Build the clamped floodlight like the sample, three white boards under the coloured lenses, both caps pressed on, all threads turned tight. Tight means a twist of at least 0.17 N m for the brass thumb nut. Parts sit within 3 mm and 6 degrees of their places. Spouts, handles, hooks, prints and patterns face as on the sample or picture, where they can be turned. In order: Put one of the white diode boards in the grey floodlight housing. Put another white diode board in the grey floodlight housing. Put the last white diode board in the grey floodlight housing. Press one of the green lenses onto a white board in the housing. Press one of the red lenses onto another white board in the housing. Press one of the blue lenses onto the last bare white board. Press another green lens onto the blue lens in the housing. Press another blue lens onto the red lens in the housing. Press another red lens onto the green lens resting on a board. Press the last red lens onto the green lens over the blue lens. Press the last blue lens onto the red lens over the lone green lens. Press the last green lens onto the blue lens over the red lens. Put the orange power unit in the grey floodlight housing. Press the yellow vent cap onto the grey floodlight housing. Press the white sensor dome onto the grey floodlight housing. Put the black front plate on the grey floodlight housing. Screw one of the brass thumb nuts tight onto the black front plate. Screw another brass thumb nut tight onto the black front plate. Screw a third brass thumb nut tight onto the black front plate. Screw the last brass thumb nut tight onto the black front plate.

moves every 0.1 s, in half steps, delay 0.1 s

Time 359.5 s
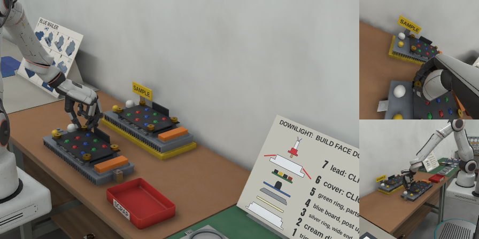C525 R417707694500600500598500521014t519549676i533582677m510588678r486560580l469560572e377574606

R501500494498526500500
R501500494498514500500t510538484r500501499
hold
R500500492500502502500
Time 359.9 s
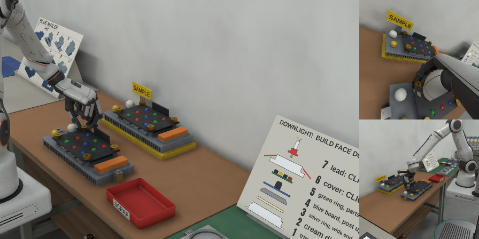C525 R417707694501600499600499506014t518549676i534582677m510588678r486561579l469560572e377576610

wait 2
R501500494t507523492i498492497m498486494
R501498494t501504499i500499499m500497499
Rt500499500i500501500m500501500
Rt500499500i500501500m500501500
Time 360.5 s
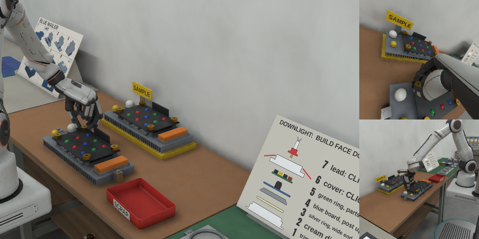C525 R417707694500600500600500506016t519548676i534583677m510589678r486561579l469560572e377575610

Rt500499500i500502500m500502500
Rt500498500i500502500m500502500
Rt500497500i499503500m500504500
Ri499503500
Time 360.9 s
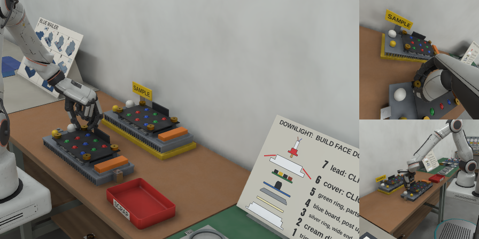C525 R417707694500600499600500505021t519546676i534586677m510591678r486561579l469560572e377575610

R500496498m500503500
hold
Ri500499500m500499500r501500501l500500501
Rt501498500i500500501m499497500r501499502l499499502
R501498498500498500500t502498500i500501501r501497509l500497507
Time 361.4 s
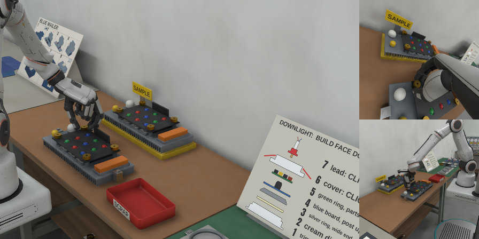C525 R417706694500600499600500505026t519544676i533589677m510594678r486561579l469560572e377575609

R502498500502484500500i500502501r500498506l500498505
R504496499501472498500r499496507l502498507
R501494498502466500500i500502500r499497505l501500504
R501496498502464500500
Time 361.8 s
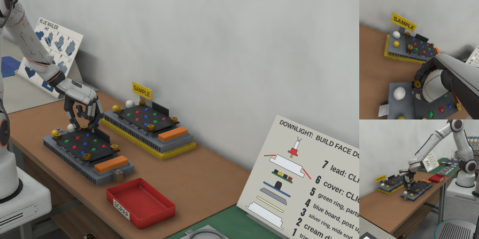C525 R417706694501600500599499516027t520542676i533590678m509591678r487558587l469557579e377574607

R501498496502464500500r500500503l500500502
R500498498502466500500r500501502l500500502
R500496498500466500500r500501502
R501498496500464500500r500501502l501499502
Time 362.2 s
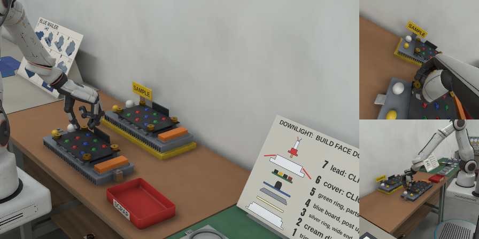C525 R417706694501600500590499543028t521542676i533592678m509591678r486556592l469557583e378572601

R501498496502466501500
R501496498502466501500
R501496498502466500500
R501496498502466500500
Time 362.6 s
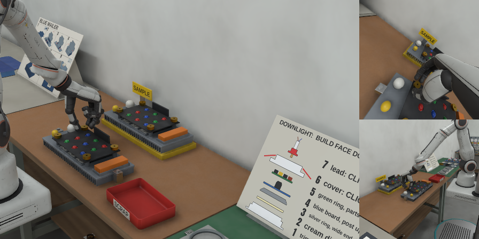C525 R417706694500600500576500566028t521542676i533592678m509591678r486557594l470556585e379570597

R501498496500466500500
R501498498500468502500
R501498498502480501500
hold
